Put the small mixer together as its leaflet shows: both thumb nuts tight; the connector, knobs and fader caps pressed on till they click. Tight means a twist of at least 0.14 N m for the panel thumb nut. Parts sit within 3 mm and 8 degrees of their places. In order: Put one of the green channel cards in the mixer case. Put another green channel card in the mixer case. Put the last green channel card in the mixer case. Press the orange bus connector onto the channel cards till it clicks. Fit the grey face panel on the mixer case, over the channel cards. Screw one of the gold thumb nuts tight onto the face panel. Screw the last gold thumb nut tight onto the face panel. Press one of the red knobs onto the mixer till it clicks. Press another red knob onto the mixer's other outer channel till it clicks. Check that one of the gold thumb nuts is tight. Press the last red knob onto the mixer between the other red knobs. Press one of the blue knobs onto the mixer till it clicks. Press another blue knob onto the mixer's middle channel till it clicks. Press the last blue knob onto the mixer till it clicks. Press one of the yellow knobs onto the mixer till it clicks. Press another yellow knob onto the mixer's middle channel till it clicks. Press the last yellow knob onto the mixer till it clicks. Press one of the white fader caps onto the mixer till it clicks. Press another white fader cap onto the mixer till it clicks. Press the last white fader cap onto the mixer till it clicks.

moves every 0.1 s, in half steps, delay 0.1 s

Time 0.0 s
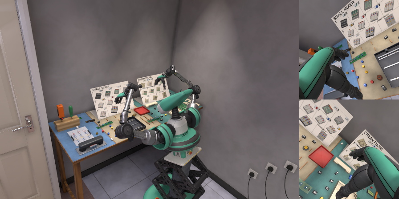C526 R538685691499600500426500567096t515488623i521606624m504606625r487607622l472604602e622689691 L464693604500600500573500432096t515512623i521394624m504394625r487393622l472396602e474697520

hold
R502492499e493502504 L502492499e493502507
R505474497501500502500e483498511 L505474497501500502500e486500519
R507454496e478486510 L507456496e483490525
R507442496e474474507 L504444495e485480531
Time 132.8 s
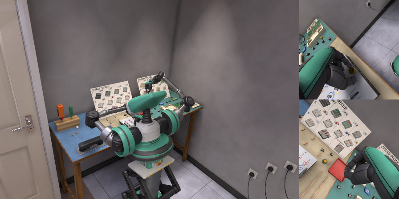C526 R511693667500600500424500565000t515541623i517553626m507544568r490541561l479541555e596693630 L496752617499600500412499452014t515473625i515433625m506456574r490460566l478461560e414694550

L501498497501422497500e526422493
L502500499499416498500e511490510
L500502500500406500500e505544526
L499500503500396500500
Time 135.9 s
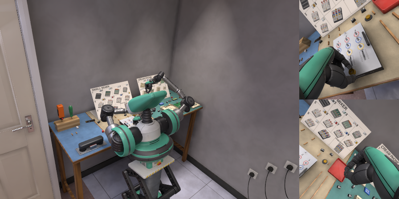C526 R511692667500600500424500565000t515541623i517553626m507544568r490541561l479541555e596693630 L496752616500600500576500436006t515469625i516440625m506456572r490460564l479461557e437692567

L500498500500534500500i501509498m500500497l500500498
L498500501500566500500m500500497r500500497l500500498e444518472
L498500501500592500500m500500497r500500497l500500498
L498500501500610500500t501488497i502510497m500500497l500499498
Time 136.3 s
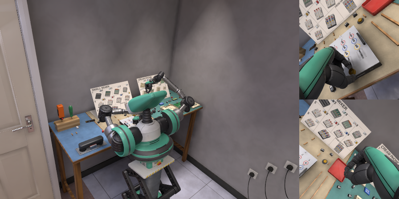C526 R511692667500600500424500565000t515541623i517553626m507544568r490541561l479541555e596693630 L496752616500600500559500419006t515469624i516440626m507456568r490460561l479460555e432693564

L499500503500618500500t501487496i502511496m500500497r500499497l500499498
L501500502502618499500t500487496m500500497l500499498
L500500500501614497500m500500497
L500500500501608497500m500499498r500499499l500499499
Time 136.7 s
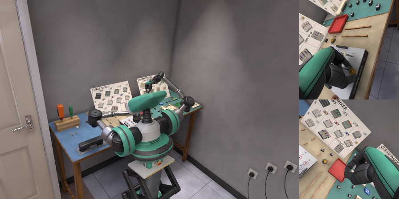C526 R511692667500600500424500565000t515541623i517553626m507544568r490541561l478541555e596693630 L496752617499600499485499401005t516469624i516440625m507456565r490459557l478459552e416697553

L500500500501602497500
L501500502500598500500
L501500502500600500500t500489497r499498499
L500500500499602498500
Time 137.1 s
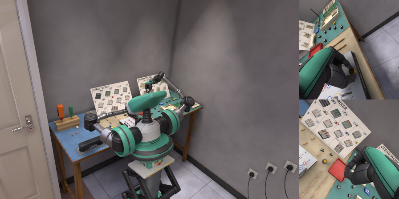C526 R511692667500600500424500565000t515541623i517553626m507544568r490541561l479541555e596693630 L496752617499600500423499436005t516467624i516439625m507455563r490458556l478458551e412703548

L502502499497610499500e545534544
L502502499497618499500
L502500499500622500500e583504565
L501502497500622500500e593486566
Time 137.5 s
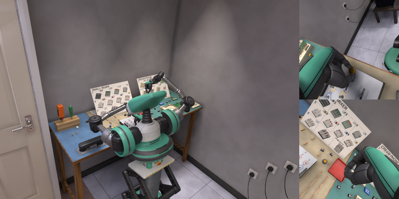C526 R511693667500600500424500565000t515541623i517553626m507544568r490541561l479541555e596693630 L496752617499600500400499506004t515466624i515439626m507455563r490457556l478458551e421710557

L501500497501618502500e599460560
L499500498498610501500t501493498i502511497
L499500498498586501500t502491498i502512496e581478533
L499500498499558503500t501495499i501509497
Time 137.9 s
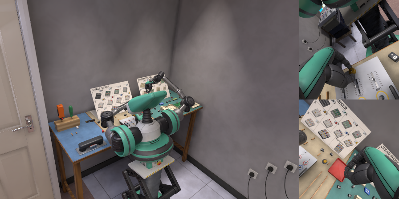C526 R511692667500600500424500565000t515541623i517553626m507544568r490541561l478541555e596693630 L497752617500600500436500576005t514466624i515439626m507455563r490457556l478458551e440706569

L496500498501530502500t501497499i501507498m500501501r500501501
L497500499501512502500t501495499i501508498m500501502r500501502l501501501
Lt501493498i501509497
Lt502492498i502511497
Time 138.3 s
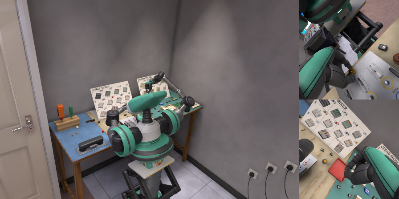C526 R511692667500600500424500565000t515541623i517553626m507544568r490541561l479541555e596693630 L497752617500600500459500591005t514468624i515439625m507456564r490458557l478459551e447705571

Rt500504499 Lt502491498m500499499r500499499l500499499
Lt501495499i501506498m500500499r500500499l500499500
Lt500499500i500501500m500501500r500501500l500501500
Lt500501500i500499500m500501501r500500501l500501500
L497500499t500502500i500499500
Lt500503500i500498500
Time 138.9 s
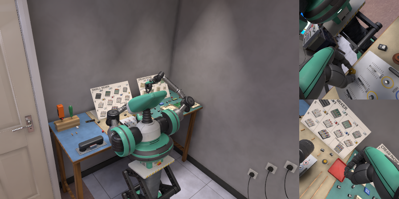C526 R511692667500600500424500565000t515542624i517553626m507544568r490541561l479541555e596693630 L497752617500600500459500591006t514468625i515438626m507456564r490458557l478459552e447704571

Lt501503500i500498500
Lt501504500i500497500
Lt500503500
Lm500499503r500502503l501500502
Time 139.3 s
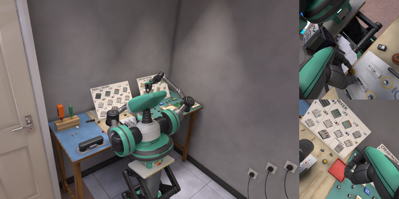C526 R511692667500600500424500565000t515542624i517553626m507544568r490541561l479541555e596693630 L496752617500600500459500591011t515472625i515435626m507456564r490457558l478459552e447705571

Rt500503499 Lm500500504r500502504l501501505
L500500500500494500500t501500500r500501502
L500500500500478500500m500502504r500500502
L500500500500454500500m499501504r500500502l500500502
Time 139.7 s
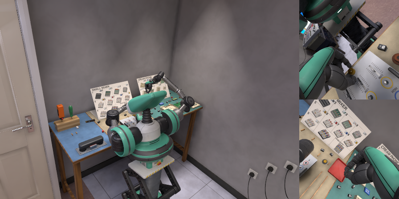C526 R511692667500600500424500565000t515541624i517553626m507544568r490541561l478541555e596693630 L497752617500600500458500591014t514474624i515433626m507456568r490459561l479460556e447705571

L498500501502424499500m499501504e427506471
L497500499502398499500r500500502l500500502
L497498499502384499500m500499502r500500502e395498441
L497498499499378498500r500500502
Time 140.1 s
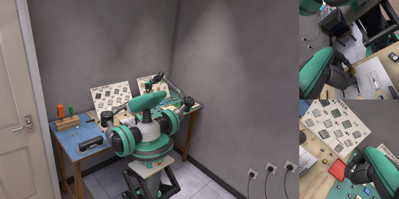C526 R511693667500600500424500565000t515541624i517553626m507544568r490541561l479541555e596693630 L497753617499600501421499561013t512473624i515433626m506458572r490459563l478461558e434706566

R501498497 L496498498501378497500r500500502l501500501e409470430
L498498497501382497500m500499501
L497498499502390499500e450430444
L501498502503400498500e482404461
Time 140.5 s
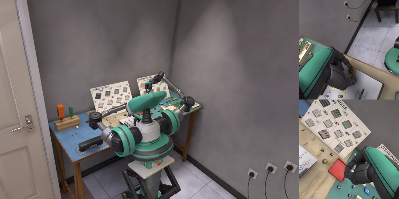C526 R511693667500600500424500565000t515541624i517553626m507544568r490541561l479541555e596693630 L496752617499600500402499483014t515474625i515433626m506457574r490459566l479461559e417701553

L503496501503410498500e506386472
L501496497501418497500
L500500496499424498500e524430494
L499500498500418500500e509498511
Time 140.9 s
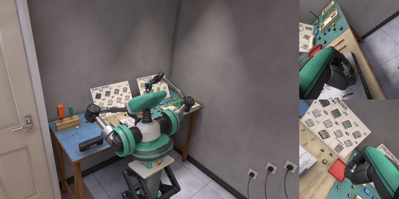C526 R511692667500600500424500565000t515541624i517553626m507544568r490541561l479541555e596693630 L496752617499600500432500427014t515474625i515433626m506456574r490459566l479461560e416681548

L500500500500406500500e506546527
L500500500502396499500
L500498500502386499500
L502498499500382500500
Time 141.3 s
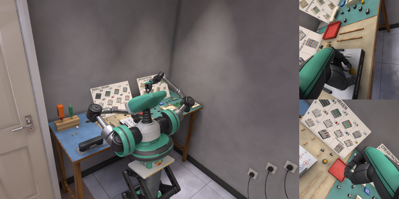C526 R511693667500600500424500565000t515541624i517553626m507544568r490541561l479541555e596693630 L496753617500600500488500401014t515474625i515433626m506456574r490459566l479461560e419683552

L502500499498382501500e578530566
L501500497498396501500e567558559
L500502496498424501500
L498500497498452501500
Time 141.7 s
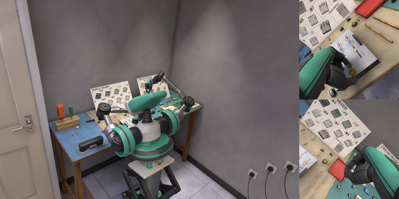C526 R511692667500600500424500565000t515541624i517553626m507544568r490541561l479541555e596693630 L496752617501600501561500421014t515474625i515433626m506456574r490459566l479461560e433688563

hold
hold
hold
L500500500498500501500
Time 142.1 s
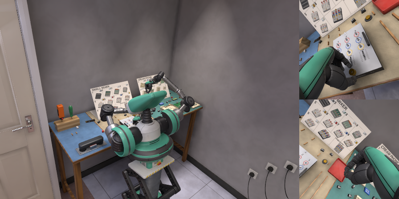C526 R511692667500600500424500565000t515541624i517553626m507544568r490541561l479541555e596693630 L496752616500600501576500435014t515474625i515433626m506456574r490459566l479461560e437691566

hold
hold
Lt500498500i500503500
Lt500494500i500507500
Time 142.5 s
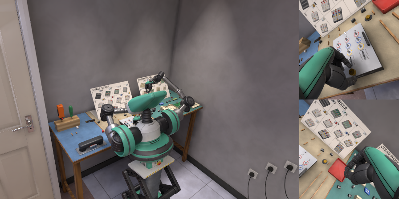C526 R511692667500600500424500565000t515541624i517553626m507544568r490541561l479541555e596693630 L496752616500600500576500435014t515474625i515433626m506456574r490459566l479461560e437691566

hold
Lt500495500i501507500
Lt500500499i501507500
Lt500496499i501505499
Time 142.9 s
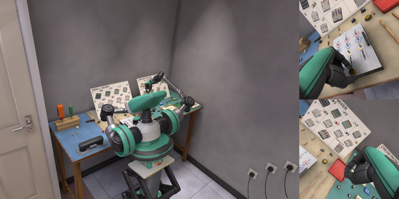C526 R511692667500600500424500565000t515541624i517553626m507544568r490541561l479541555e596693630 L496752616500600500576500435006t515469625i516439626m506456574r490459566l479461560e437691566

Lt500492498i501508497m500500498r500500498l500500499
Lt501487497i502512495m500500497r500500497l500500497
Lt501487496m500500497r500500497
L502500499500512500500t501486496i502513495m500500497r500500497l501500497
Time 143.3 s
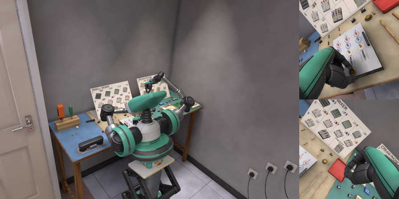C526 R511692667500600500424500565000t515541624i517553626m507544568r490541561l478541555e596693630 L496752616500600500576500435005t515469625i516441626m506456573r490459564l479461558e437691566

L500500500500528500500m500500497r500500497
L500500500500558500500m500500497r500500497l501499498e450526478
L500500500500588500500t501487497i502513496m500500497r500500497l500500498
L498500501500610500500
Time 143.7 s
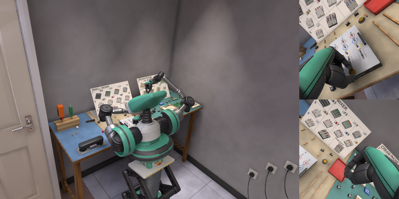C526 R511692667500600500424500565000t515541624i517553626m507544568r490541561l478541555e596693630 L496752616500600500562500421005t515468624i516441626m506456569r490460561l479460555e433692564

L498500501502618499500m500500497r500499497l500500498
L500500500502616499500e429514439
L500500500502610499500m500500497l500499498
L500500500500604500500
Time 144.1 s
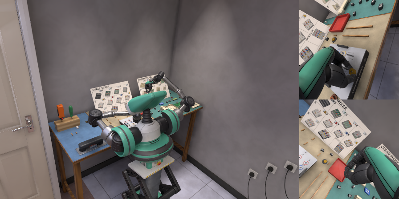C526 R511692667500600500424500565000t515541624i517553626m507544568r490541561l479541555e596693630 L496752617499600500489499401004t516468625i516440626m506456566r490459557l479460553e417696553

L498500501500600500500m500499498r499499499l500499499
L498502501499596498500
L498502501499594498500
L500502500499596498500e520540523
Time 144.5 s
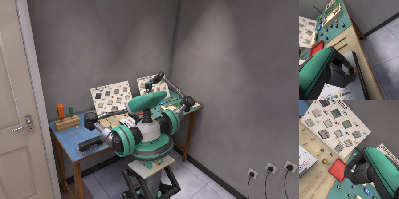C526 R511692667500600500424500565000t515541624i517553626m507544568r490541561l479541555e596693630 L496752617498600500427499431005t516467625i516440626m506455563r490458556l478459551e412701548

L500502500499602498500
L500502500497612499500
L500502500497618499500t499490497r500499499l500499500e576526563
L502502499498622501500e590498568
